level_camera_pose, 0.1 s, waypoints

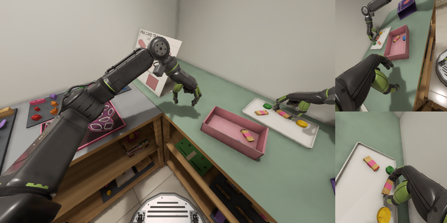R 561 384 378, 0 100 0, -34 0 94, 51, tips 15 14 124, 24 80 126, 7 80 125, -9 40 59, -21 41 54. L 74 308 369, 2 100 -2, -99 2 13, 56, tips 15 -11 125, 24 -82 125, 7 -83 125, -10 -40 66, -22 -39 60. Base. Head 0 45. Camera 1204, 0 71 71, 100 0 0
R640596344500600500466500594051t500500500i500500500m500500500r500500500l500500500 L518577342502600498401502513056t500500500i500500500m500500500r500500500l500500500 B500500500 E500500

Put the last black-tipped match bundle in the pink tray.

R640596344500600500466500594036t500512499i500495500m500494499r500501498l500500498 Lr500500499l500500499 E502500
